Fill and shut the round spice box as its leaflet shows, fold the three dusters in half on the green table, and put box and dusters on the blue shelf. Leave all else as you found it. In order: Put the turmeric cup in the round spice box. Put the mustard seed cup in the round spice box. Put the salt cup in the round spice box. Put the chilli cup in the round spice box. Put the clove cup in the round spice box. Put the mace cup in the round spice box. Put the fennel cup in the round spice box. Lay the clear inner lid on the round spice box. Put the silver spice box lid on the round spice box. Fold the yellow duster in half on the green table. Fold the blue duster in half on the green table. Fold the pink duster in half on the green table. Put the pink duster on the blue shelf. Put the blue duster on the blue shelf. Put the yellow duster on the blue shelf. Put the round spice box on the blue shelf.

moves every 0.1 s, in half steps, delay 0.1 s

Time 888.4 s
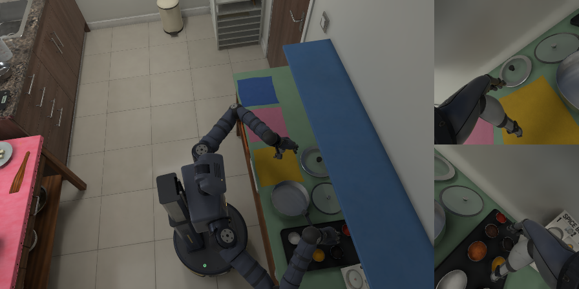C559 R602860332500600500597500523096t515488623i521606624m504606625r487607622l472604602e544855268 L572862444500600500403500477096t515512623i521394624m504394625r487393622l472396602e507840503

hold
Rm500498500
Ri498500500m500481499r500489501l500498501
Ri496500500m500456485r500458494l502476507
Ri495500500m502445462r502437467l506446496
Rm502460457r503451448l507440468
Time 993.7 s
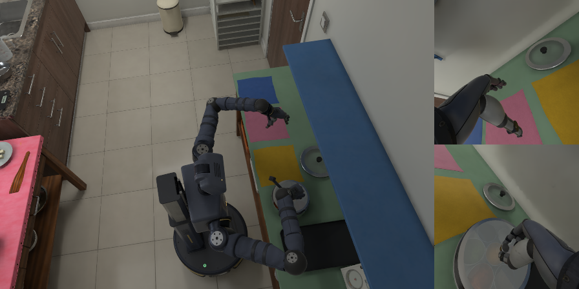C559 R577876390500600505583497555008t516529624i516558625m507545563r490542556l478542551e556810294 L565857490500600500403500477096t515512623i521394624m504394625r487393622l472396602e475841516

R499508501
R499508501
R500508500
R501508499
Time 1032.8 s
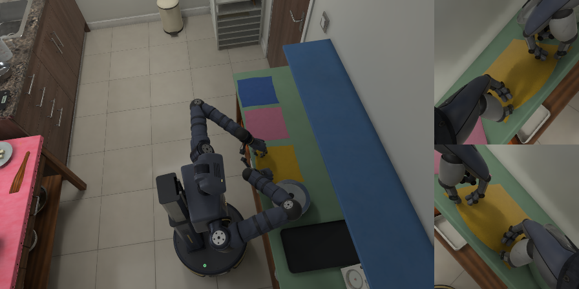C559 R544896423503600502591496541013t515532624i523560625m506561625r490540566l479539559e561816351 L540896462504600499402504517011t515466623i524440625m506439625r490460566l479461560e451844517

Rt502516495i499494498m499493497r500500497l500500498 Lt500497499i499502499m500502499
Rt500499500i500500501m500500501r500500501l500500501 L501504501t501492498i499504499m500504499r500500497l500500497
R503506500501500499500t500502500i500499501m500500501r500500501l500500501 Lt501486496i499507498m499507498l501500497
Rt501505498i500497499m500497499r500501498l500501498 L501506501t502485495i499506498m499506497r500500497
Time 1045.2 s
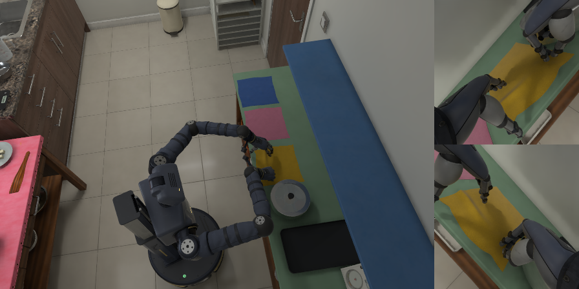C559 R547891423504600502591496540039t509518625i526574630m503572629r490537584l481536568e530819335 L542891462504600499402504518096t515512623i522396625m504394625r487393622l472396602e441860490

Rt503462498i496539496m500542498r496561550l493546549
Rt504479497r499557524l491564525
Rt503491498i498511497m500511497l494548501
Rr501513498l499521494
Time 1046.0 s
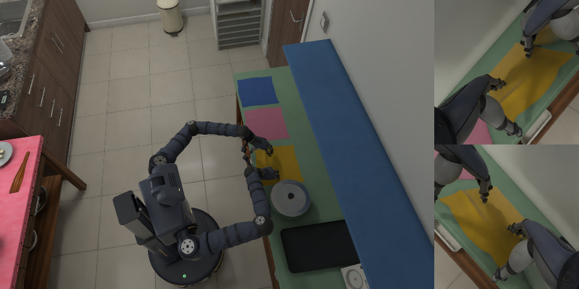C559 R547891423504600502591496540096t514488623i521603625m503606625r488606622l473603603e530819335 L542891462504600499402504518096t515511623i521396625m504394625r487394622l472396602e441860490

R511500503t501517501i500489500m501488500r500489500l500491504 L512500505t500483502i500512501m500512500r500512500l500508504
R522500507t501509501i500491499m501488500r500489500l500491504 L522498507t500488500i500511500m500511500r500511500l501508504
R531500510t501505500i500498499m500495500r500496500l500493503 L531498510t500498499i500503499m500510500r500510500l501508503
R538500512499500501500t500509500i500499500m500497500r500494500l500495502 L537498515501498501500t500499500i500503500m500505500r500505500
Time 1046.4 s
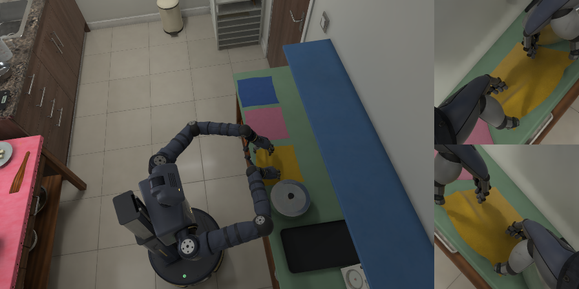C559 R551891425503600502591496540073t515503624i521591625m504592625r488592622l472593608e530821336 L546891464504600499402504518070t515495625i521410626m504409625r487408622l473406607e445860488

R543498515t500502500i500499500r500500499l500497501 L544498517t500498500i500499500m501500500r500504500
R547498517500502500500t500503500i500497500r500497500 L549500518501498501500t500493500i500502500m500499500
R549500515500502500500t500497500i500497500m500496500e496506517 L550500520t500501500i500499500m500501500r500501500
R545500514 L544498517t500496500i500503500m500503500
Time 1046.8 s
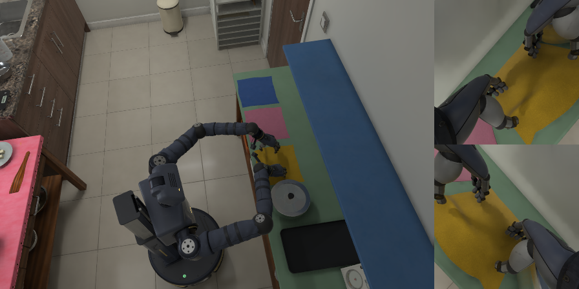C559 R561891428502600501592498540067t515508624i521589625m504590625r488589622l472590609e530823339 L556891468502600499401502517066t515492625i521411626m504410625r488412622l473410608e454858483

R538498512500500500500t500498500 L537498515503498500500t500502500i500502500
R528498510i500499500 L528498513
R521500505 L521500508
R511500503500500500500 L512500505
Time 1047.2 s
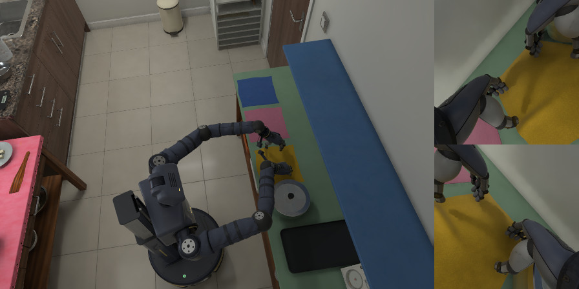C559 R568891430502600500592498540067t515506624i521588625m504588625r488589622l472590609e529825342 L563891471502600500401502516065t515493625i521412626m504412625r488412622l473410608e460856478

Lt500501500
hold
hold
R500504500 L499504499
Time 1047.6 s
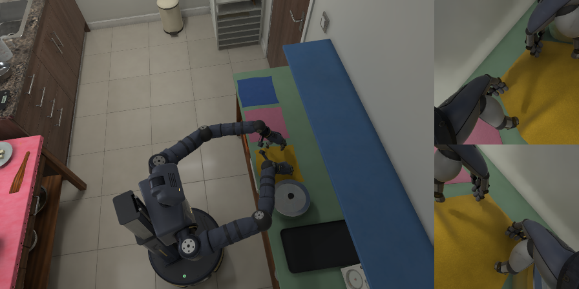C559 R568891430502600500592498540066t515506624i521588625m504588625r488589622l472590609e529825342 L563891471502600500401502516066t515494625i521412626m504412625r488412622l473410608e461856477

R500508500 L499510499
R497514500 L499516499
R496518498 L499518499
R496518498 L499516499
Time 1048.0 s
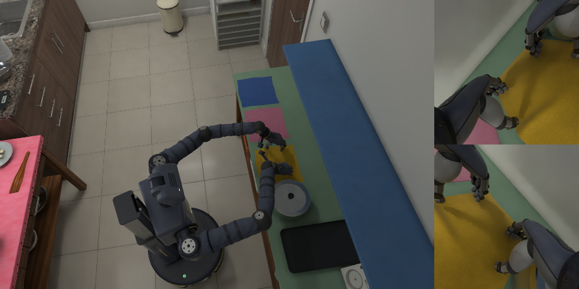C559 R568894430502600500592498540066t515506624i521588625m504588625r488589622l472590609e530827342 L563894471502600500401502516066t515494625i521412626m504412625r488412622l473410608e460857477

R499512499 L499512499
R499506499500502500500
hold
hold
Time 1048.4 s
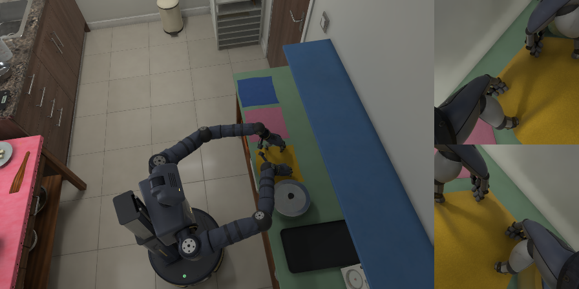C559 R567896430502600500592498539066t515506624i521588625m504588625r488589622l472590609e530827342 L563896470502600500401502516066t515494625i521412626m504412625r488412622l473410608e460858477

hold
R500500500 L500500500
R500502500 L500504500
R499504501 L500506500
R500504500 L500506500
R500504500 L500508500
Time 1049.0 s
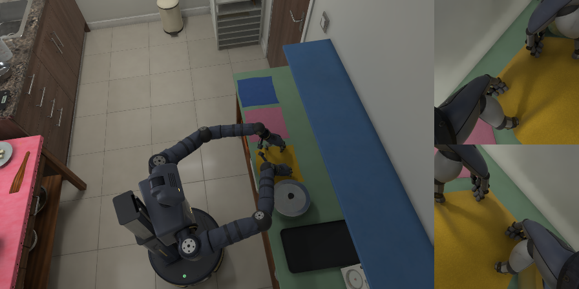C559 R567896430502600500592498539066t515506624i521588625m504588625r488589622l472590609e530828343 L563896470502600501401502516066t515494625i521412626m504412625r488412622l473410608e460858477

R500506500
hold
R500508500 L499510501
Rt501503500i500498500m500499500r500493500l500494501 Lt500499500r500506500l500506501
Rt501508500i500495500m500498500 Lt501492500i500504500m500502500
Rt500503500i500498500m500499500l500495500 Lt500498500i500501500m500501500r500504500l500504500
Rt501509500i500496500m500497500r500498500l500498500 Lt501490500i500504500m500503500r500502500l500502500
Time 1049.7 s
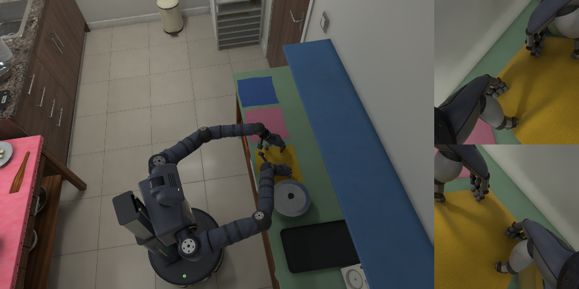C559 R567896430502600500592498539063t514508624i521584625m504586625r488582622l472584610e530828343 L563896470502600501401502516063t515492624i521414626m504413626r488417622l473415609e460858477

Rt501502500i500499500m500499500r500498500l500499500 Lt501479498i500509499m500506499r500502500l500502500
Rt501509500i500496500m500498500r500498500l500498500 Lt502470496i500514499m500509499
R504510502t502516499i500492500m500496500r500497500l500497500 Li500512499m500508499r500504500l500504500
R503502500500500500500t502518499 L503504500500500500500t500510501i500494501m500498501r500498500l500498500
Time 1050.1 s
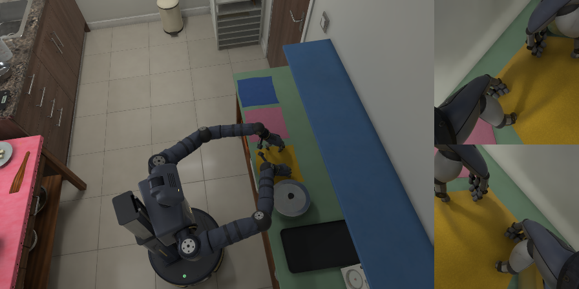C559 R567896430502600500592498539059t514509624i521581625m504585625r488580622l472582609e530828343 L563896471502600501401502516034t516472623i521425625m504421625r488419622l473417609e460858477

R503502500t502519498i500494499m500496499r500498500l500498500 Lt499523503i500490501m500495501
Rt501515498i500493499m500493499r500495500l500495500 Lt499520502i500489501
Rt501510498i500493499m500493499r500493500l500494500 L499504501t499513500i500495500
Rt500507499i500494500m500493500r500493500l500494500 Lt500511500i500500499
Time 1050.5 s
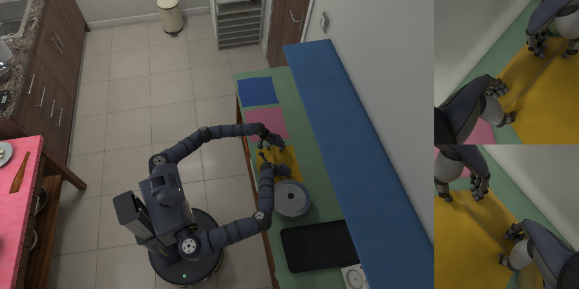C559 R567896430501600500592499539029t516530622i521570624m504576624r488574622l472576609e530828343 L563896470502600501401502516053t515485624i521416626m504417625r488417622l473415609e460858477

Rt500505499i500495499m500495500r500494500l500495500 Lt500510500
Rt500500501i500497500r500495500l500495500 Lt500508500i500501500
Rt500498501m500498500r500496500l500495500 Li500501500
Rt499496502r500497500
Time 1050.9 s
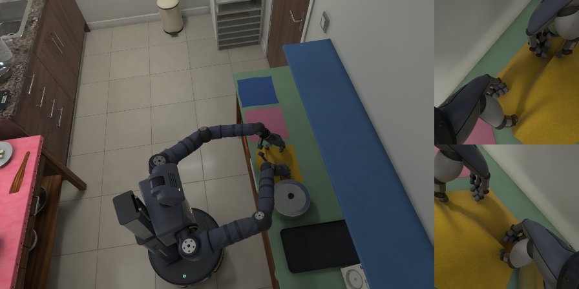C559 R567896430502600500592498539021t516533622i521566624m504572624r488568622l472570609e530828343 L563896470502600501401501516057t515490624i521417625m504417625r488417622l473415609e460858477

Rm500498500r500497500l500497500
Rt499496501m500499501
Rt499492501i500504501r499501500l500501500
Rt499481501i500512501m500508501r500513500l500513500
Rt500475501i500515501m500514500r500513500l500514500 Lt501504500
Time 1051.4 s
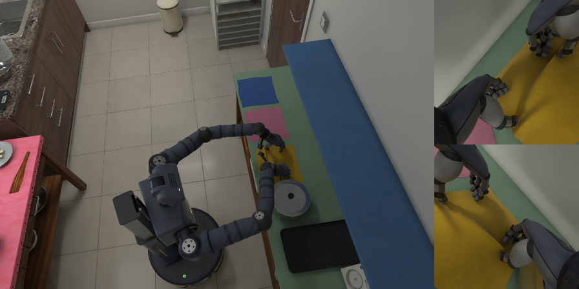C559 R567896430502600500592498539026t515528623i521569625m504570625r487566622l472568610e530828343 L563896470502600501401501516057t515490624i521418625m504417625r488417622l473415609e460858477

Rt500476500i500512500m500514500r500511500l501512499
Rt500481499m500507500r500508499l501507499 Lt501503500
Rt500487499m500501500
Rt500493499m500498500r500503500
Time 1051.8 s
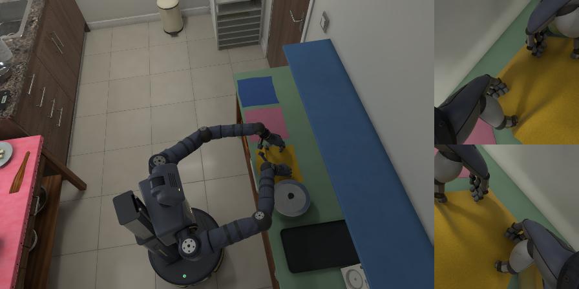C559 R567896430501600500592499539065t515503624i521583625m504584625r488581622l473584609e530828343 L563896470502600501401501516057t515490624i521418625m504417625r488417622l473415609e460858477

Rt500503500 Lt501502500
Rt500510501
Rt500510501m500497500
R500502500t500502501i500505500m500504500r500506500l500505500 Lt501509500i500494500m500494500r500494500l500494499
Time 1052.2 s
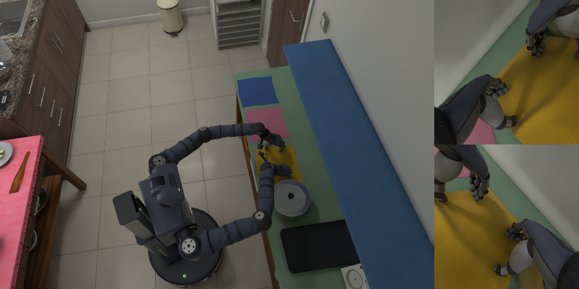C559 R567896430502600500592498539064t515504624i521583625m504584625r488583622l473584609e530828343 L563896471502600501401501516057t515490624i521418625m504417625r488417622l473415609e460858477

Rm499506500 L499506501t501510500
Ri500504500m499506500 L499508501t501510500
Rm500502500 L499510501t500509500l500499500
R500504500t500501500l500501500 Lt500510500
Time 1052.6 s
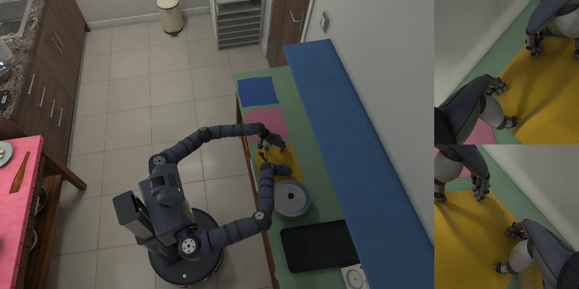C559 R567896430501600500592499539068t515505624i521588625m503589625r488589622l473589609e530828343 L563896470502600501401502516065t515492625i521412625m504412625r488411622l473409608e460858477

R500506500
R501508501 L497512503
R501510501 Lt501509499
Rt499501500
Lt502509498
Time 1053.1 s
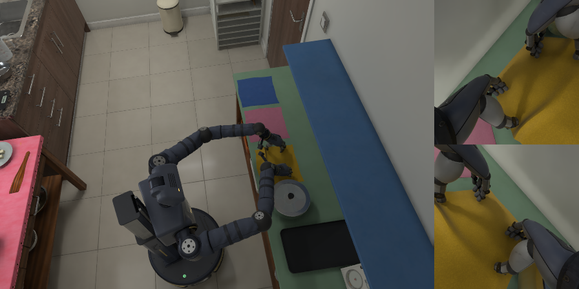C559 R567896430501600500592499539068t515505624i521588625m504589625r488589622l472591609e530828343 L563896470502600501401501516067t514494625i521412625m504411625r488411622l473409609e460858477

Rt500506500i500495500m500495500r500495500l500495500 Lt501501499i500506500m500505500r500505500l500507501
R500512500 Lt501498500
Ri500495500r500495500l500495500 L498512504t501497500i500506500r500505500
R503512500t500506500i500495500m500495500r500495500l500495500 Lt500495500i500505500m500505500r500505500l500504500
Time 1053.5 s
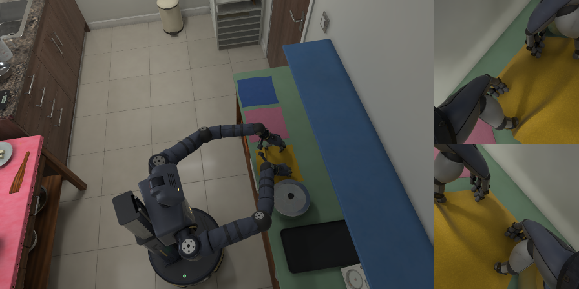C559 R567896430501600500592499539064t515506624i521583625m504586625r488584622l472585609e530828343 L563896470502600501401501516061t515493624i521418625m504414626r488416622l473416610e460858477

Rt500506500i500495500m500495500r500495500l500494500 L500514503t500495500i500505500m500505500r500505500
Rt500502500i500495500m500495500r500495500l500495500 Lt500494500i500505500r500505500l500503500
Ri500495500m500495500r500495500l500495500 Li500505500r500505500l500503500
R503514500i500495500m500495500r500495500l500495500 Lt500494500i500504500m500505499r500505500l500503500
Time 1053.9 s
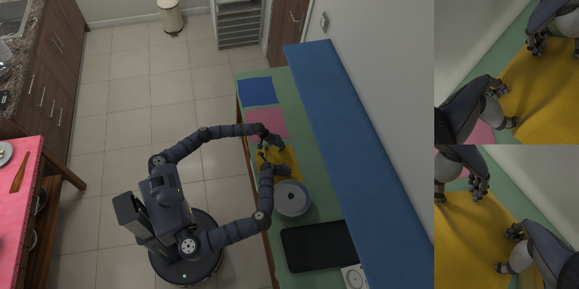C559 R567896430502600500592498539061t514505624i521578625m504584625r488578622l472578609e530828343 L563896470502600501401502516057t515492624i521424625m504415626r488422622l473420610e460858477

Ri500495500m500495500r500495500l500495500 Lt500498500i500505500r500505500l500503500
Ri500495500m500495500r500495500l500495500 L501512501i500504500m500505500r500505500l500503500
Ri500495500m500498500r500495500l500495500 Li500505500m500504500r500505500l500503500
Ri500495500m500499500r500495500l500495500 Li500505500m500505500r500506500l500503500
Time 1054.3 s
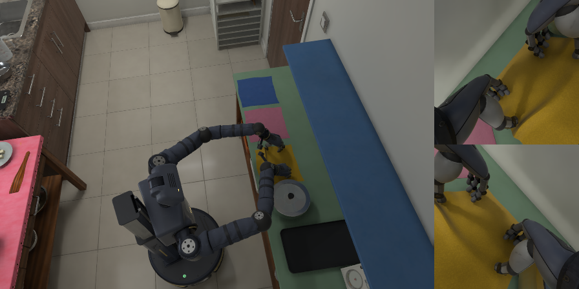C559 R567896430502600501592498539058t514504624i521572626m504583625r488571622l472571609e530828343 L563896470502600501401502516053t515492624i521427625m504421625r488429622l472424610e460858477

Ri500494500r500494500l500495500 L500514503i500505500m500505500r500506500l500503500
Rr500494500l500495500 Li500506499m500505500r500506500l500504500
R501516499t501507501i500496499m500499500r500503500l500504500 Li500502499m500504500r500506500l500504500
Rt501520499i500490497m500495499 Lm500505500r500506500l500504500
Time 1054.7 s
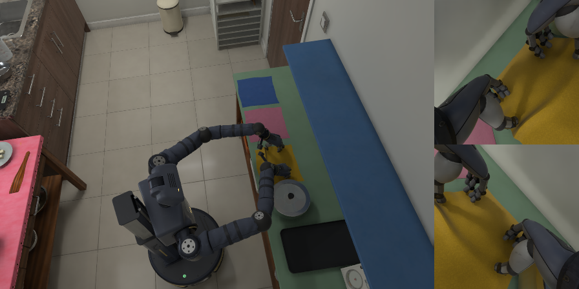C559 R567896430502600501592498539058t515504624i521571626m504582625r488566622l472567609e530828343 L563896470502600501401502516049t515492624i521429625m504427625r488437622l472429610e460859477

Rt502532496i499484495m500492498 Lm500504500r500506500l500505500
R503514500t503537494i499485496m500491499r500501500 Li500499500m500505500r500506500l500505500
Rt503536493i500488497m500492499r500497500l500497500 Lr500506500l500506500
Rt503527493i500490498m500491499r500492500l500493500 Lm500505500r500506500l500506500
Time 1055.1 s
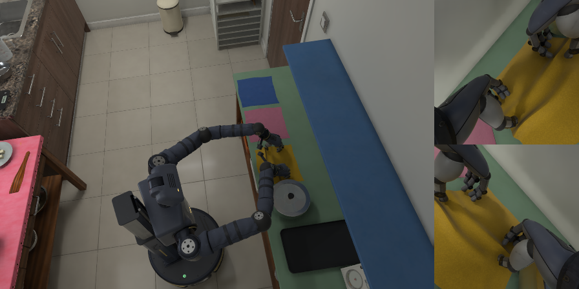C559 R567897430501600500592499539011t516537620i520553621m504573623r488569622l472571609e530829343 L563896470502600501401502516048t514492624i521429625m504430625r488444622l472435610e460858477

Ri500491498m500491499r500490500l500491500 L500514503t501490500i500501500m500501499r500490500l500497500
R501510499t501511496i499488497m500491499r500491500l501492500 Lt501477498i500508499m500504499
Rt501513495i499487496m501491499r500494500l501494500 L500512503t503465494i500514497m500507497
R500512500t502515494i499486496m500494500r500495500l500494500 Lt503462492i500515496m500508497r500498500l500500499
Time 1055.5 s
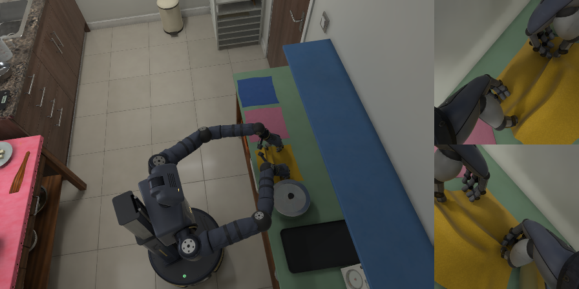C559 R567896430502600501592498539004t516538621i520552623m504562622r488558622l473561609e530829343 L562896471501600501401501515029t515480623i521436624m504434624r488435622l472433610e460858477

R500514500t502517493i499484495m500495500r500495500l500495500 Lt503470492i499512497m500509498r500504500l500505500
Rt502519493m500496500r500495500l500495500 Li499510498m500508500r500507500l500507500
R499516499t503521492i499483494m500495500r500495499l500496500 Lt500492498i500510498m500508500r500507500l501507500
R499516499t503522490i498483493m500496499r500496499l500496500 L499508501t500493498i500510498m500508499r500507499l501506500
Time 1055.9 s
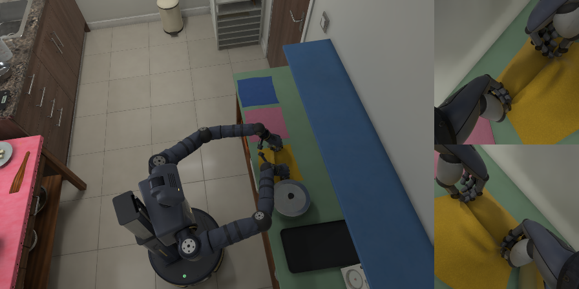C559 R567896430502600501592497539001t515537622i521549625m504557622r488552622l472555609e530828343 L563897470502600501401502516000t517454617i520445623m504444623r487441622l472439609e460859477

R499516499t503524490i498482492m500495499r500496500l500496500 L499512501t501491497i500511496m500507498r500506499l500506500
R499516499t503524490i498482492r500497500l500496500 Lt501490496i499513496m500506499r500506500l500506500
Rr500497500 Lt501489496i499514496m500505500r500505500l500505500
R499516499t504526489i498481491m500497500 Li499515495m500505499r500504500l500504500
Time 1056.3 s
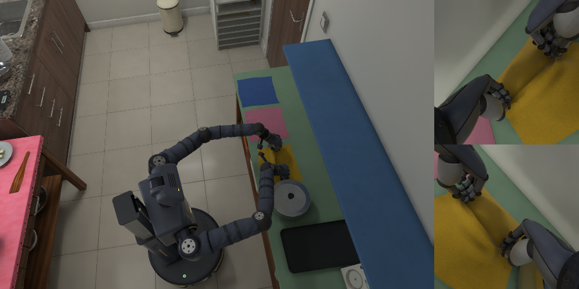C559 R567896430502600501592497539000t515537623i521548625m504553622r487548622l472550609e530828342 L563896470503600501401503516000t516453618i520446624m504451622r487449622l472447609e460859477

Lt502487495i500516494m500505499r500504500l500504500
Rt504527488m500497499 Lt502486494i500517494m501505499r500503500
Rt504527488m501496499 Lt502485493i499517493m501505498
R499514499 Lt502485493i497518493m501505498
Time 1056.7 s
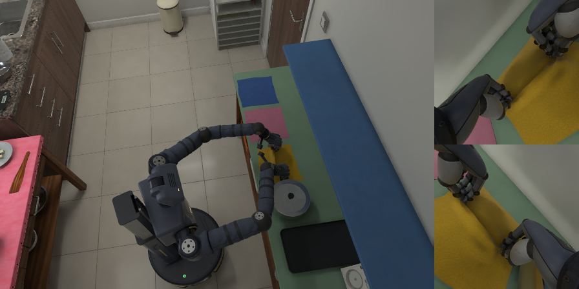C559 R567896430502600501592498539000t515537623i521548625m504552623r488547622l472549609e530828342 L563896471503600501401503515000t516453619i522447625m505454623r487453622l472451610e460859477

Lm500505498
L500516503t502484492m500505498
Rm500496498 Lt503482492i500519492m500505498
Lt503482491
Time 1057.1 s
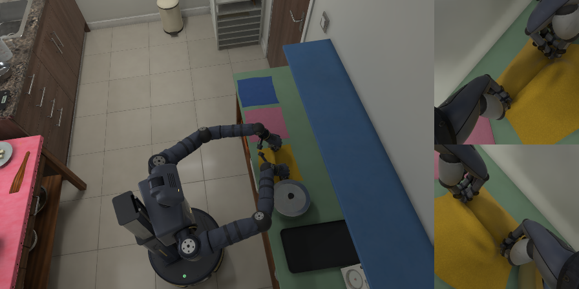C559 R567896430502600501592498539000t515537623i521549625m505552623r488547622l472549609e530828342 L563896470503600501401503516000t516454620i520448626m504455623r487453622l472451609e460859477

R499512501 L500512503m500505498
R499506501 L499508499t503481491i498519492m501506498
R499500501 L499502499
R500496500 L499496499i498520491m501506497
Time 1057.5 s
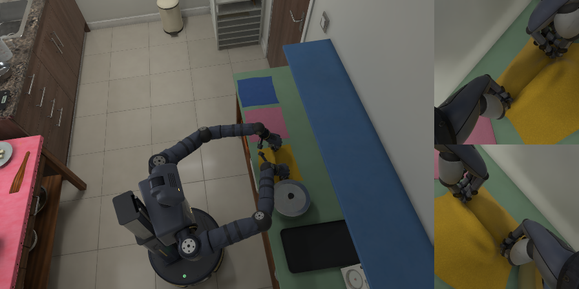C559 R567895430502600500592498539000t515538623i521549625m505552623r488547622l472549609e530828342 L563896471502600501401502516000t516455621i520448626m506456624r487453622l472451609e460858477

R500490500 L499490501t502479490
R500482500t504527488 L500482500
R497478500 L500476500
R499478499t504526488 L499476499t502479489
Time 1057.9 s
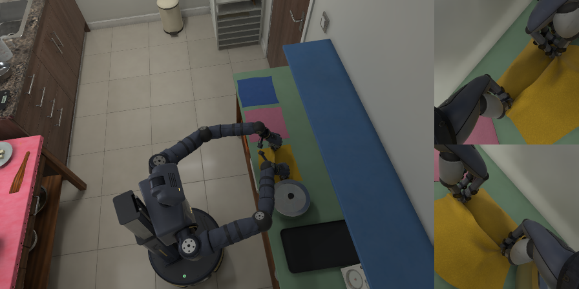C559 R567892430502600500592498539000t515539623i521548625m505551623r488547622l472549609e530827342 L563893471502600501401501516000t517455622i520448626m507456624r487453622l472451609e460857477

R500484500m500496499 L499486499
L500496500
Li499519491m498502497r500496500l500497500
hold
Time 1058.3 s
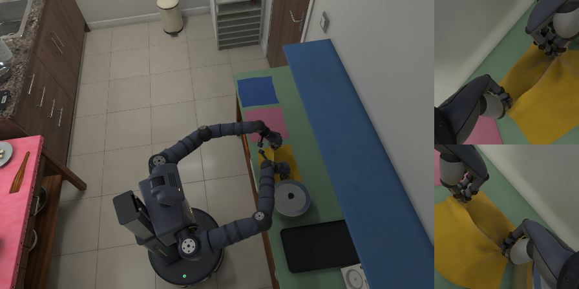C559 R567890430502600500592498539000t514539623i521548625m504551623r488547622l472549609e530826342 L563891471502600501401501516000t517454621i521448626m506456624r487452622l472450609e460856478

Lr500497500l500497500
Lt502482491i498518492m500502498
R500504500 Lt501491495i499508497m499496501r500495501l499495501
R500510500 Lt499512501i501490501m499484502r500489501l498488501
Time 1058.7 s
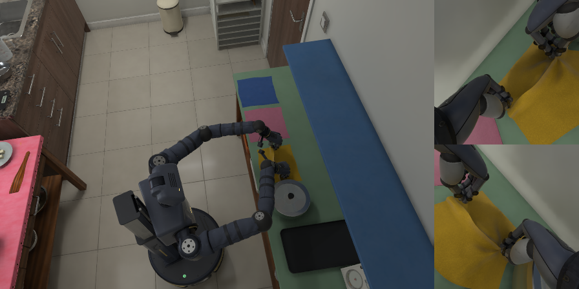C559 R567891430502600500592498539000t514539623i521548625m504551623r488547622l472549609e530826342 L563891471502600501401501516000t516453621i521447626m505454623r487448622l472446610e460856478

R500514500 Lt499529504i502476501m499472505r500478501l499479501
R499514499i498482491 Lt498532504i500475500m499470503r500476500l501478499
R499510499t503518493i499490496m500502500r499506501l499505501 Lt499523502i499484500m500483500r500484499
Rt501496500i500511502m500512502r499520502l498517502 Li499493499m500492498r500493499l502492499
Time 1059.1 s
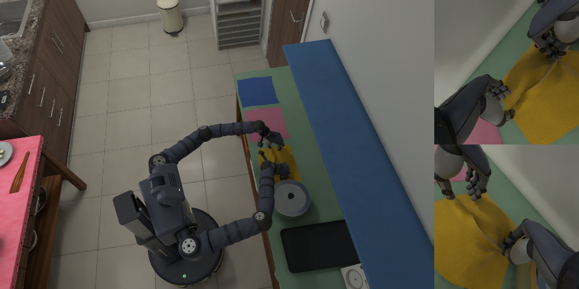C559 R567893430502600500592499539000t514540623i521549625m504552623r487548622l472551610e530827342 L563891471502600501401501516044t514483624i522422627m503424626r487423622l472422610e460856478

Rt501478502i500523501m500523502r498528500l499524501
Rt501473502i500524499r500521500l501520500 Lt501501500i500499499
Rt500479501i500521498m500514500r502510499l502512499
Rt500492500m500508500r502506499l502508498 Lt501499500i499501499m501500500
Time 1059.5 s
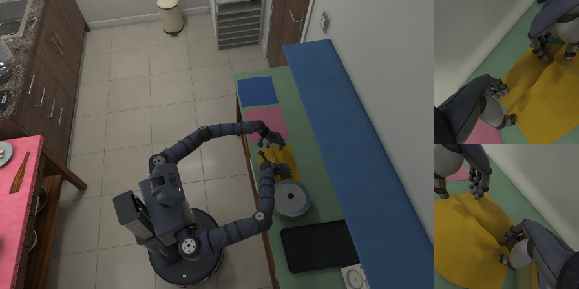C559 R567893430502600500592498539042t515516625i522573625m504574625r487575622l471575611e530827342 L563891471502600501401501516050t515486624i522420626m503421625r487421622l473419610e460856478

Rl501506499
hold
hold
Rr500501500
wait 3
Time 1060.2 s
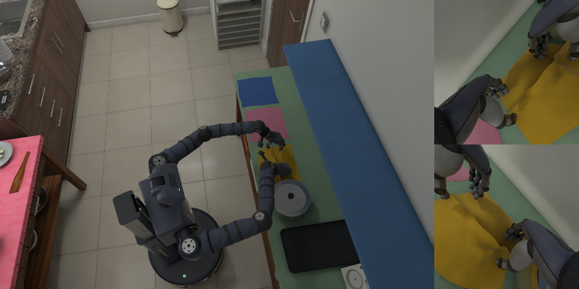C559 R567893430502600500592498539049t515515625i521579626m504579625r488579621l472581610e530827342 L563891471502600501401501516049t515486624i521421625m504421625r487421622l473419610e460856478

R503498500 L501498499
R507496502 L502498496
R510492505 L505498493
R512490505500500503500 L505498493499500501500
R511492503 L503496495
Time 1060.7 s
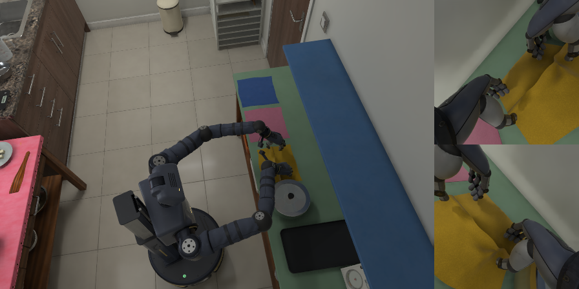C559 R569892431501600500592499539049t515515625i521579626m504579625r488579621l472581610e529827343 L564891470501600501401501516049t515486624i521421625m504421625r487421622l473419610e461856477

R507494502 L503496495
hold
hold
hold
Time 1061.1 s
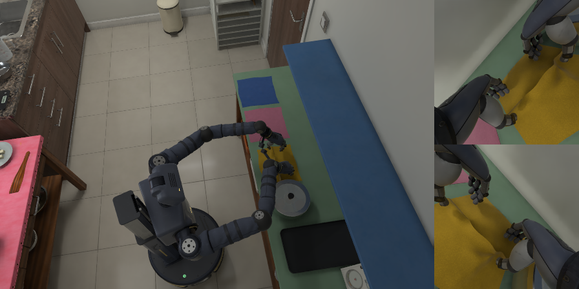C559 R570891431500600500592500539049t515515625i521579626m504579625r488579621l472581610e529828343 L564890469501600500401501516049t515486624i521421625m504421625r487421622l473419610e462855476

R501504499t500499500i500502500m500501500r500501500l500501500 L500506500t500501500i500499500m500499500r500498500l500499500
R501510499 L500512500
R500516500 L500518500i500499500
R500518500 L500520500
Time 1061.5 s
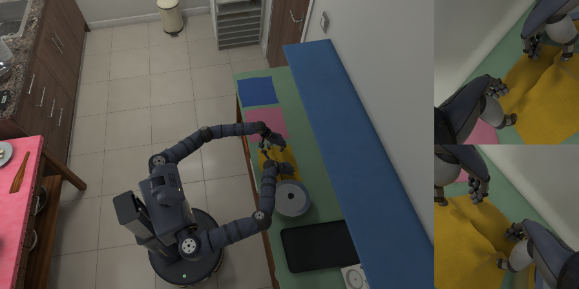C559 R570893431500600500592500539051t515514625i521580625m504580625r488580621l472582610e530829343 L564893469501600500401501516051t515486624i521420625m504420625r487419622l473418610e462857476

R500516500 L500520500
R500512500 L500514500
L500506500
hold
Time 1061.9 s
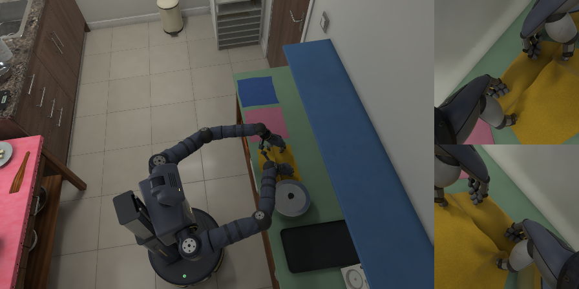C559 R570896431500600500592500539051t515514625i521580625m504580625r488580621l472582610e530830344 L564896469501600500401501516051t515486624i521420625m504420625r487419622l473418610e462858476

L500500500
hold
R500500500
R500502500 L500502500
R500504500 L500506500
R500506500 L500508500
L500510500
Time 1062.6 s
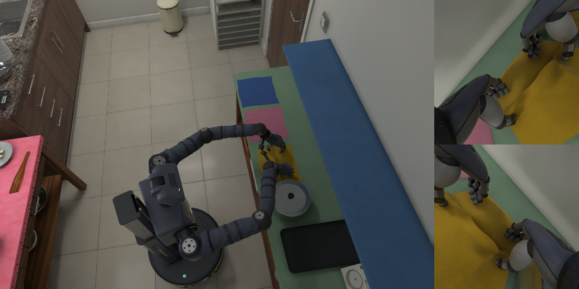C559 R570896431500600500592499539051t515514625i521580625m504580625r488580621l472582610e530830344 L564896469501600500401501516051t515486624i521420625m504420625r487419622l473418610e462858476

R500506500t500499500 L500512500
R500508500 Lt500500501
hold
R500510500t500504500i500496500m500496500r500496500l500498500 Lt501496501i500504500m500504500r500504500l500502500
Rt500505500i500495500m500495500r500495500l500497500 Lt501495500i500505500m500505500r500505500l500503500
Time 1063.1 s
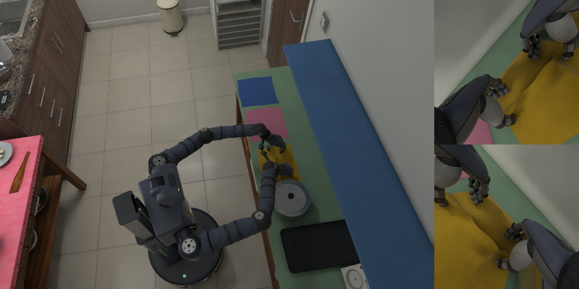C559 R570896431500600500592499539050t515514624i521580626m504580625r488579621l472582610e530831344 L564896469501600500401501516050t514486625i521421625m504421625r487420622l473418610e462858475

Ri500495500r500495500l500497500 Li500505500m500505500r500505500l500503500
Ri500495500m500495500r500495500l500497500 Lt501495500i500505500m500505500r500505500l500503500
Rt501505500i500494500m500495500r500495500l500497500 Li500505500m500505500r500506500l500503500
Rm500495500r500495500l500497500 Li500505500m500505500r500506500l500503500
